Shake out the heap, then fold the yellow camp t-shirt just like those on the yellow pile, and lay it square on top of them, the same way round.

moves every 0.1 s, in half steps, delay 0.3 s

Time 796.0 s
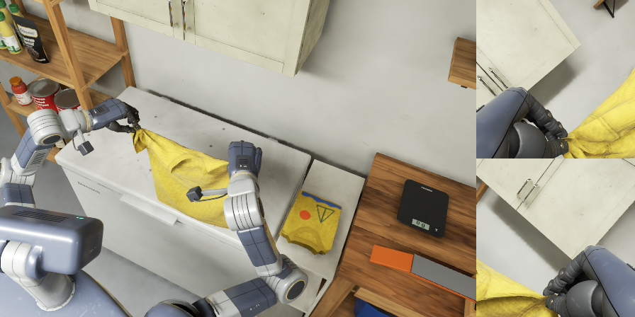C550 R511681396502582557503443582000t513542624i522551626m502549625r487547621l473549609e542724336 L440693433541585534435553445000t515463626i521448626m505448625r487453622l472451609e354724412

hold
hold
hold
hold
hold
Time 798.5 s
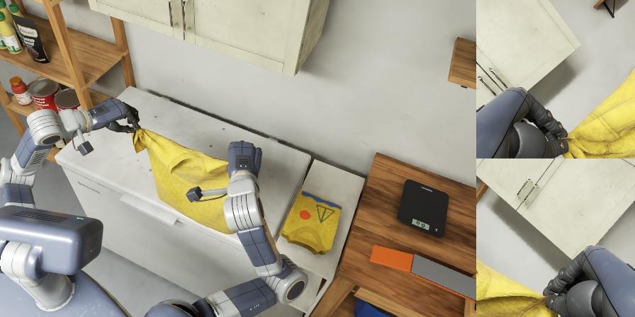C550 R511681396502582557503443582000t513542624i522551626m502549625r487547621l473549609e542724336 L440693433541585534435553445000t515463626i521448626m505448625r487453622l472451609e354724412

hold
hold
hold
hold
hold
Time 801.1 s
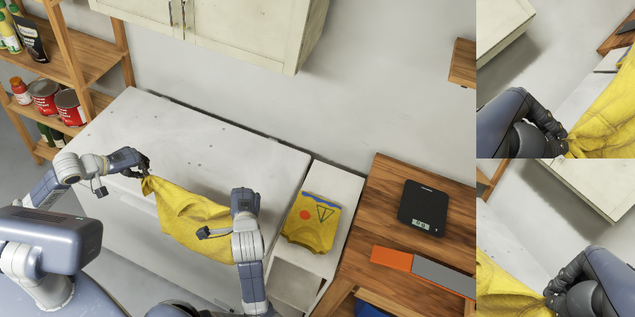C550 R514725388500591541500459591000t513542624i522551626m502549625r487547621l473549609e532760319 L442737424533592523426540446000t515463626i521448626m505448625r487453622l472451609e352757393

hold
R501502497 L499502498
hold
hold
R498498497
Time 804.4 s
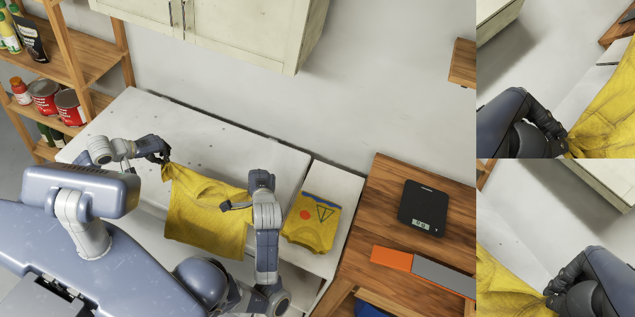C550 R528734413500593537500463593000t513542624i522551626m502549625r487547621l473549609e539766338 L456746449531593521424537447000t515463626i521448626m505448625r487453622l472451609e364762411

B518500500
hold
hold
hold
hold
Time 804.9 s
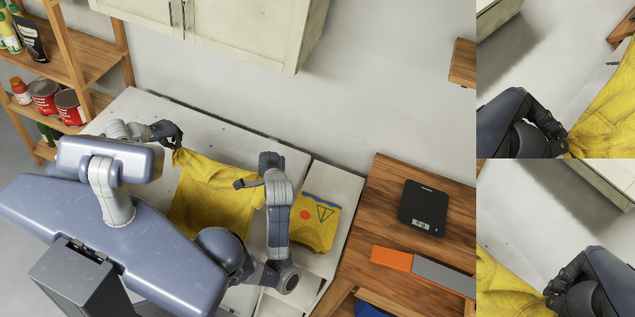C550 R535734428500593537500463593000t513542624i522551626m502549625r487547621l473549609e547766355 L463746464531593521424537447000t515463626i521448626m505448625r487453622l472451609e372762428

hold
hold
hold
hold
hold
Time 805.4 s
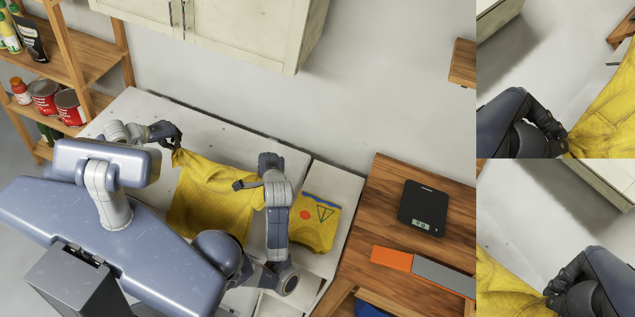C550 R535734427500593537500463593000t513542624i522551626m502549625r487547621l473549609e547766355 L463746463531593521424537447000t515463626i521448626m505448625r487453622l472451609e372762428

hold
R500500500
hold
hold
hold
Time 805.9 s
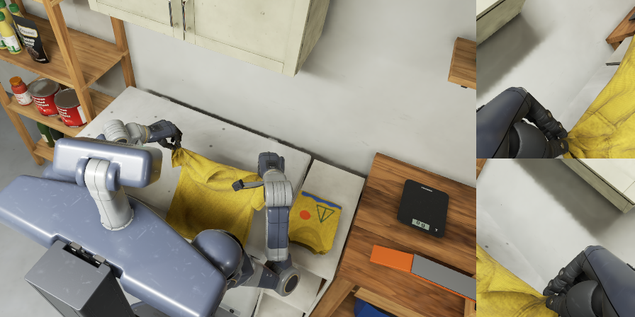C550 R535733427500593538500462593000t513542624i522551626m502549625r487547621l473549609e547766355 L463746463531593521424537447000t515463626i521448626m505448625r487453622l472451609e372762428

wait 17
R503508505498502501500 L503508505498498501500
R507520515497506499500 L506516510499496503500
R511532526496510500500 L511526517498494504500
R514540534496512500500 L512532523496492505500
R516544537496512500500 L514536527496492505500
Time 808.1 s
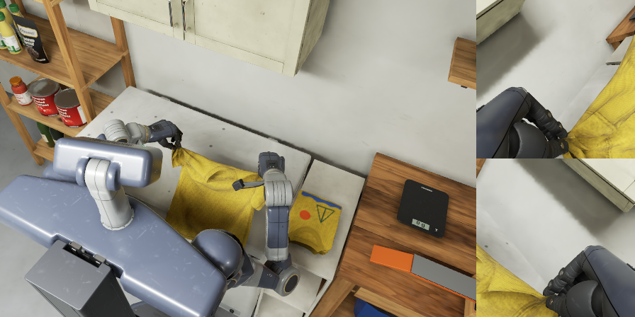C550 R535734428500593537501463593000t513542624i522551626m502549625r487547621l473549609e547766355 L463747464530593521424537446000t515463626i521448626m505448625r487453622l472451609e372762428

R515544535494514501500 L513536525496492505500
R515544535494514501500 L513534525496490505500
R515544535494514499500 L513534525496490505500
R515544535494514499500 L513536525496492505500
R515542535496512500500 L513536525497492507500
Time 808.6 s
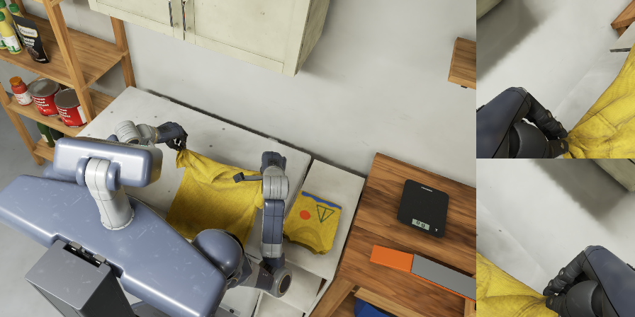C550 R539746437503595532512468594000t513543624i522551626m502549625r487547621l473549609e542770355 L467756470525595520427531440000t515463626i521448626m505448625r487453622l472451609e376764429

R516542537496514500500 L513534525497490507500e513496513
R516544537494514501500 L513534525496490505500
R517544534494514501500 L511536526494492506500
R517542534494516501500 L510536524494492506500
R515544535492516503500 L510536524494492506500
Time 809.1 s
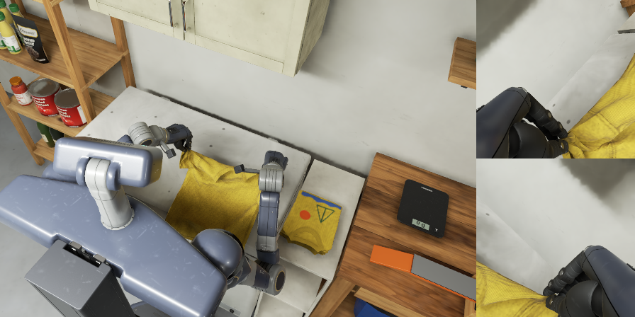C550 R544758448506596526524473593000t513543624i522551626m502549625r487547621l473549609e538772357 L470766478518597518431525432000t515463626i521448626m505448625r487453622l472451609e380765431

R515542535493516504500 L510536524493492504500
R517540534495516503500 L511534526494492506500
R518538536494514501500e508486524 L511532526493492507500
R517538539494514501500 L512528528494492506500
R518534541494514501500 L515524531494492506500
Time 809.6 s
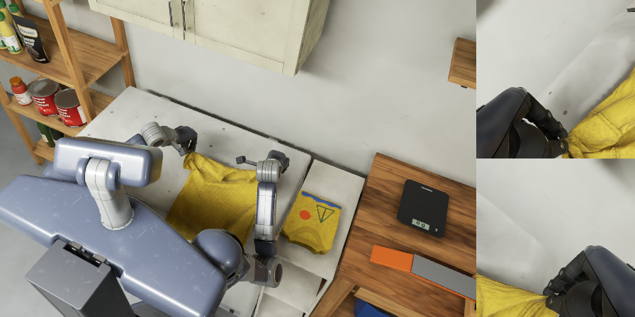C550 R549771458507598518538481591000t514543624i522551626m502549625r487547621l473549609e537772362 L473776485511599512435517426000t515463626i521448626m505448625r487453622l472451609e385765433

R521530541497510502500 L517522534495494503500
R522528543498508501500 L518520536495494503500e523478526
R520524539498508501500 L517516532495494503500
R517518534498508501500 L515512528497496502500
R514512527 L512508523498498501500
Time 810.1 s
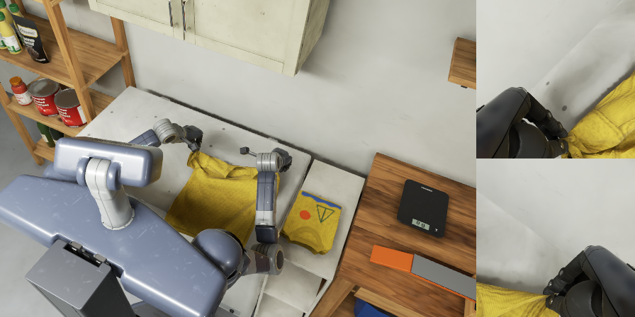C550 R554781469506599511549487586000t514543624i522551626m502549625r487547621l473549609e538767369 L477784494505600507440508421000t515463626i521448626m505448625r487453622l472451609e391762439

R511506517500504500500 L508504516498498501500
R504502507
R500498500 L502498499
hold
L499498498
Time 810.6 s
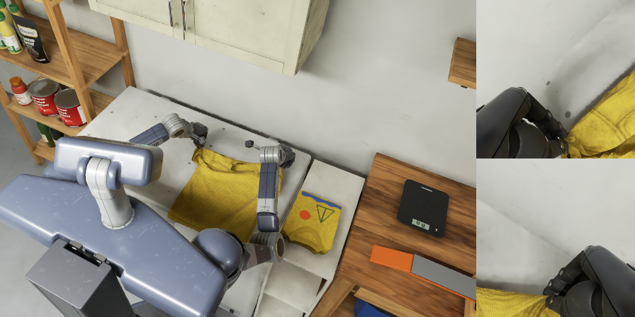C550 R559786478506599509554490584000t514543624i522551626m502549625r487547621l473549609e538763376 L481788501502600503442503418000t515463626i521448626m505448625r487453622l472451609e396757443

hold
hold
R499500498
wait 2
R499498498
hold
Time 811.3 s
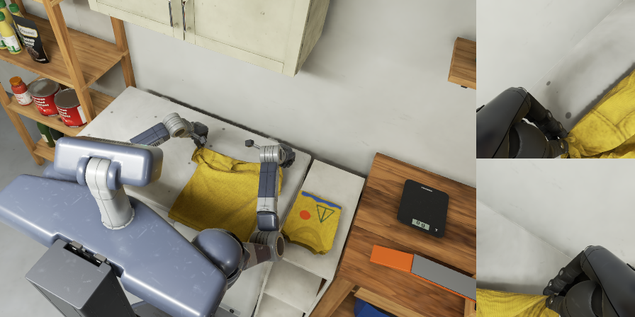C550 R559786478506599509554489583000t514543624i522551626m502549625r487547621l473549609e538762376 L481788502502600503443504418000t515463626i521448626m505448625r487453622l472451609e397757444

hold
R505508508 L504506507501500502500
R510518520 L509516518
R511522521 L511520521
R510522520 L510520520
R510522520 L512518519
R509522518 L509518518
R508526516 L509520518
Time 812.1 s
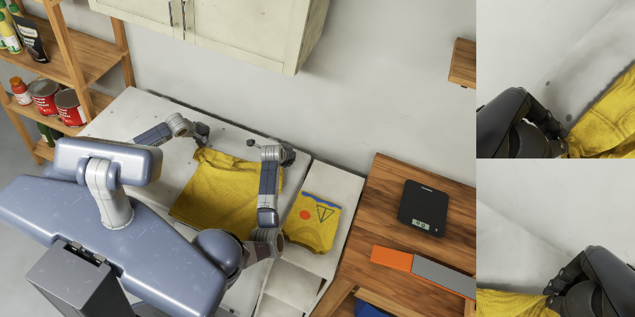C550 R560790482506599509554490583000t514543624i522551626m502549625r487547621l473549609e538761379 L483791505501600503443503418000t515463626i521448626m505448625r487453622l472451609e399757444

R507524515 L508520516
R505514508 L505512508
Lm500509496
hold
hold
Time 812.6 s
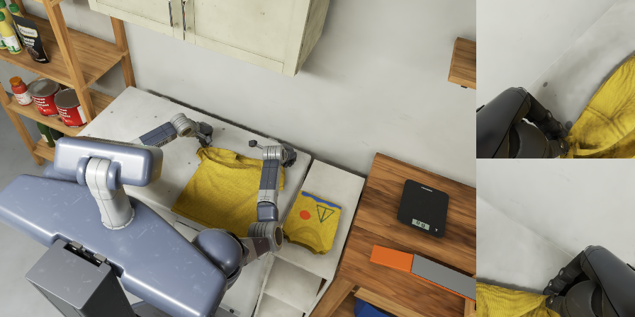C550 R563797487506599509554490583000t514543624i522551626m502549625r487547621l473549609e537758383 L486797511501600503442503418000t515463626i521448626m505448625r487453622l472451609e403756446

hold
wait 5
L503498505502500499500
R499498498 L508494514
L511494517501500497500
L510496515502500496500
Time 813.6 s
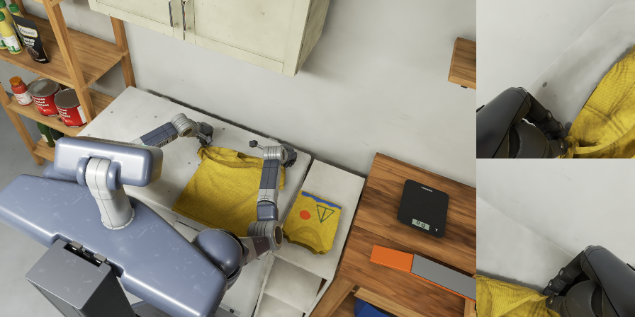C550 R563798488506599509554489583000t514543624i522551626m502549625r487547621l473549609e537758383 L486797511502600503443504418000t515463626i521449626m504448626r487453622l472451609e404756446

L510498515503500498500
L510498515503500498500
hold
L501500502
hold
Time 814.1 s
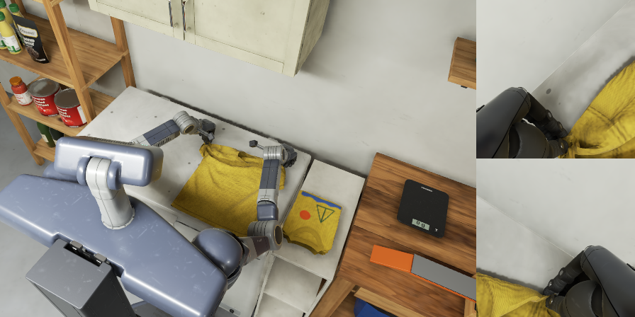C550 R563798488506599509554489583000t514543624i522551626m502549625r487547621l473549609e537758383 L489797516503600505443506418000t515463626i521449626m504448626r487453622l472451609e407754447

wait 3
Ri497480491 Ll500499500
Rt504520490i498488494m502496497r500505501l499505501 Lt503475489i499512495m500503497r500495501l499495501
Rt502500498i499505500m502509500r500510501l498511501 Lt501495496i500497499m500493499r500490500l498488501
Rt501485500i499513500m501514500r499518501l499519501 Lt500510499i500487500m500486500r500481500l499483500
Rt501482501i499515500m501513500r500513500l500516500 Lt500513499i499485500l500486500
Rt501481501i499515499m501513500r501507499l501510499 Lt500515501i499484499m500490501
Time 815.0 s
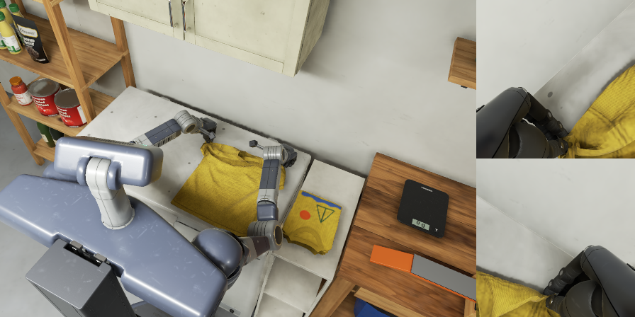C550 R563798488506599509554489583000t514543624i522552626m502549625r487549622l472551609e537758383 L490797517504600505443507418000t515462625i522448626m504447625r487451622l472449610e408753447

Rt500492500i500506499m501507500r501506499l501504499 Lt500507500i500493499m500496500r500495500l501495500
Rt500499500 Lt500501500i500499499
Ri500498500 Li500502500
hold
hold
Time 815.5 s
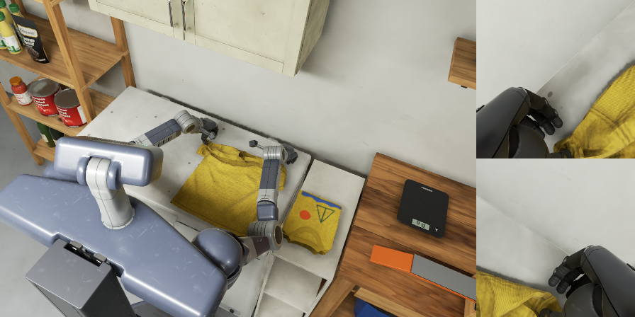C550 R563798488506599509554489583029t515525624i521569625m504568625r488566621l472569609e537758383 L490797517504600505443507418028t515475624i521431625m504433625r487433622l472432610e408753447

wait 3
L498496497
R499490498 L498490497
R500478500 L497480499e499486510
R502464499 L497466499
R502456496498500501500 L496456498501500502500
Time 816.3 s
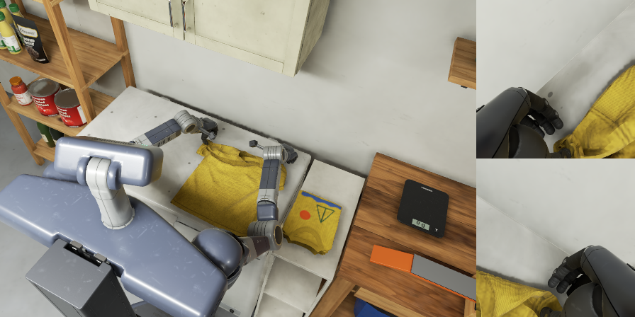C550 R563798488506599509554490583026t515526624i521567625m504568625r488568621l472569609e537758383 L490797517504600505443507418026t515474624i521433625m504433625r487432622l472431610e408753447

R503450493498496501500 L495448496501504502500
R504448488500492500500e519484500 L493448493500506500500
R501444476500490500500 L489444486498508501500
R501440464500488500500 L484442477498508501500
R501438452498488501500 L481440469498508501500
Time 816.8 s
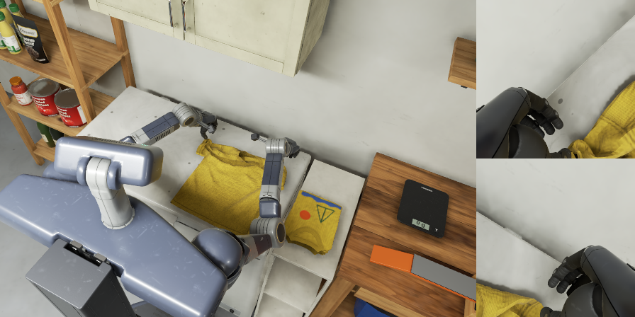C550 R564787487505600508553490584026t515526624i521567625m504568625r488568621l472570609e539756384 L489786517504600506441507419026t515474624i521433625m504433625r487432622l472431610e406750450

R498438444498488501500 L478438464498510501500
R495438439498488501500 L475440459498510501500e474484507
R496440437498488501500 L473442456498510501500e471482506
R494442438498488501500 L473442456498510501500
R491444440498488501500 L474444455497508502500
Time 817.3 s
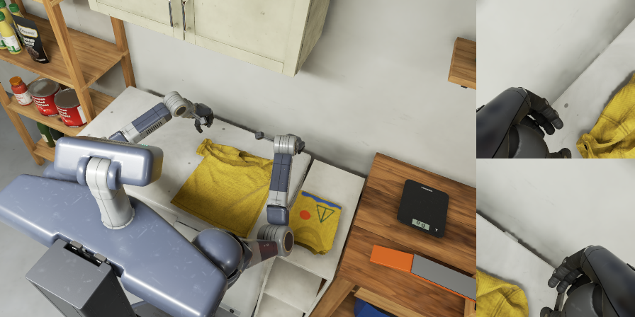C550 R564770476504600509543490590026t515526624i521567625m504568625r488568621l472570609e544756378 L484770510503600504435506424026t515474624i521433625m504433625r487432622l472431610e401747451

R488448444497488502500 L475448456497508502500
R489450448497486502500 L476450458498510501500
R485452450496486500500 L475454456498510501500
R483454450494486501500e522482493 L474454455498510501500
R482454448494486501500e524480492 L473456453499510503500
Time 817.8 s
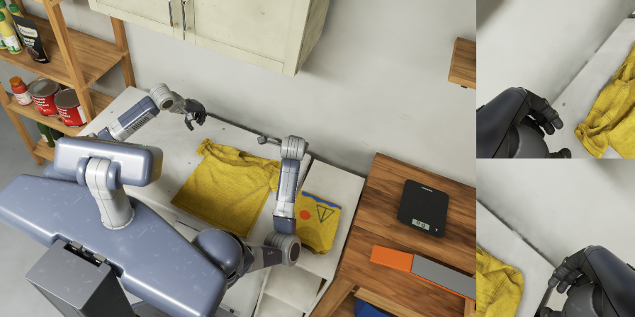C550 R562755460503600508532492594026t515526624i521567625m504568625r488568621l472570609e549756372 L477755498502600503428504430026t515474624i521433625m504433625r487432622l472431610e394743452

R482456445494486501500 L472456451498508504500
R480456444495486503500 L471458450497508502500e483480503
R479460447497486502500 L470460448498510501500e479482501
R479464452496488500500e520480490 L472466451498510501500
R481470458496490500500e525474484 L476470458498508501500
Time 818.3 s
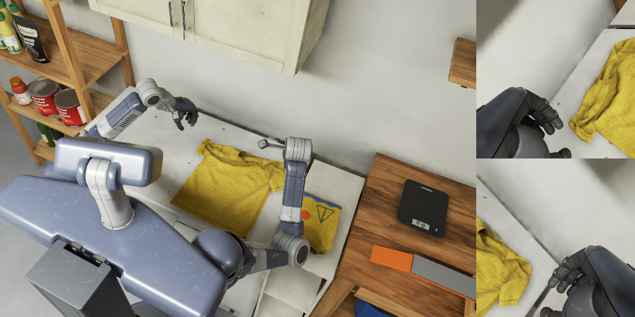C550 R557743445501600503520497598026t515526624i521567625m504568625r488568621l472570609e554752369 L469743485501600501422502437026t515474624i521433625m504433625r487432622l472431610e389740453

R484478467497492502500e523478484 L483478468
R488486477497494502500e516484488 L488486477498504501500
R494494487 L493492488
hold
hold
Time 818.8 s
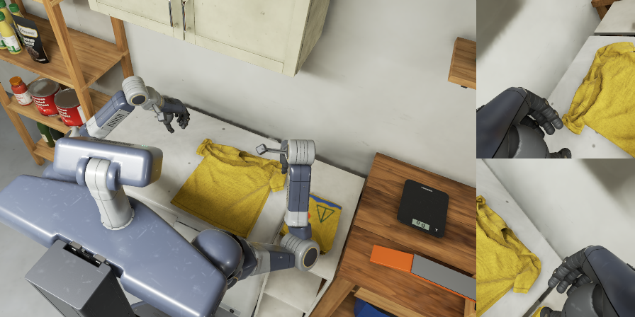C550 R552735434500600500510500600026t515526624i521567625m504568625r488568621l472570609e559747366 L463735474500600501418501442026t515474624i521433625m504433625r487432622l472431610e384736453

hold
L501500497
R499506498e500508500 L501508497e503508501
R499522498e500524500 L499522498e503524501
R499538498e500538500 L499538498e502538499
R499548498e498548497 L499548498e499548498
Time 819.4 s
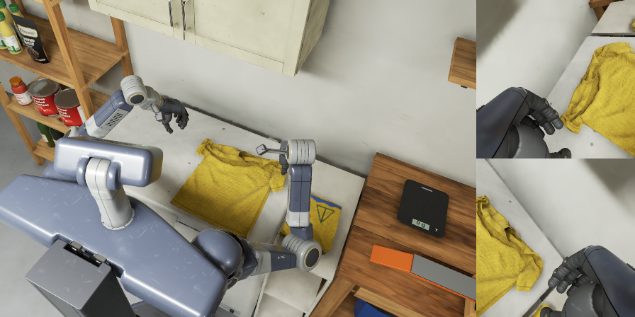C550 R552735433500600499509501600026t515526624i521567625m504568625r488568621l472570609e560746365 L463735474500600500418500443026t515474624i521433625m504433625r487432622l472431610e384736453

R499550498e496548498 L499550498e501548497
R499542498e498542501 L498542497e502542499
R499536498e501538502 L498536497e501538502
R499538498e500540500 L499538498e501540502
R499538498e500540500 L499540498e503540501
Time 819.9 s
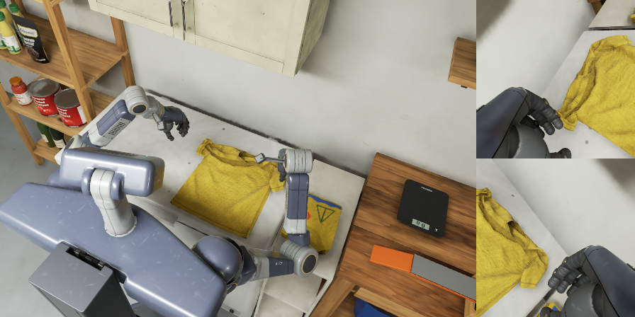C550 R552746434500600499509501600026t515526624i521567625m504568625r488568621l472570609e560757364 L463746474500600500418500443026t515474624i521433625m504433625r487432622l472431610e384747452

R499532498e502536503 L499534498e502536503
R499520498e504524507 L499520498e504524507
hold
hold
hold
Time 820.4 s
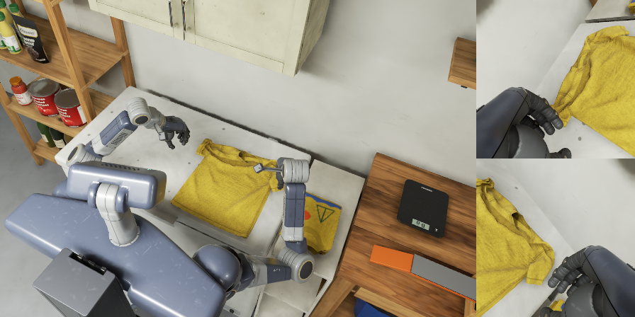C550 R552756434500600500509501600026t515526624i521567625m504568625r488568621l472570609e560767364 L463757473500600500418500443026t515474624i521433625m504433625r487432622l472431610e384757452

hold
L499500498
L506502499502498499500t500504500i500496500m500496500r500496500l500495500
L519506500504496495500
L533514500507494493500
